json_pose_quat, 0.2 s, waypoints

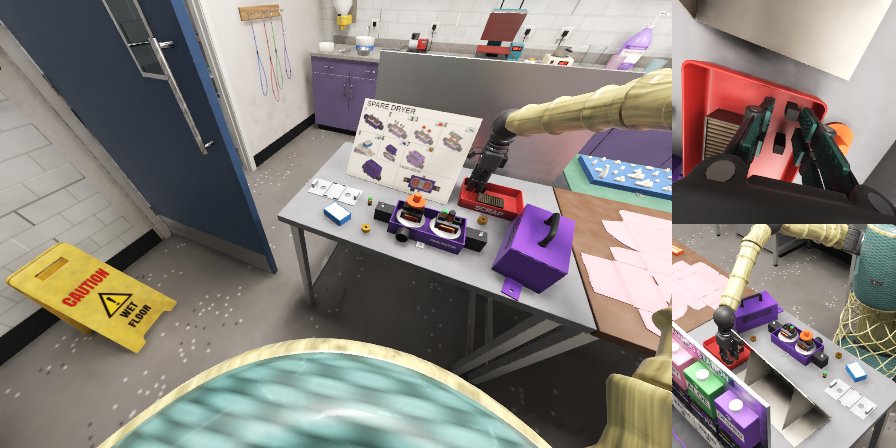R 920 -385 839, -1 1 -100, 96 -27 -1, 34. Base. Camera 129 14 1362, 68 13 -73, 18 -98 0
{"arm": {"position": [0.920, -0.385, 0.839], "rotation": [0.004, -0.797, -0.605, 0.001], "gripper": 0.034}, "base": [0.000, 0.000, 0.000]}

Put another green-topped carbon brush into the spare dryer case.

{"arm": {"position": [0.921, -0.385, 0.864]}}
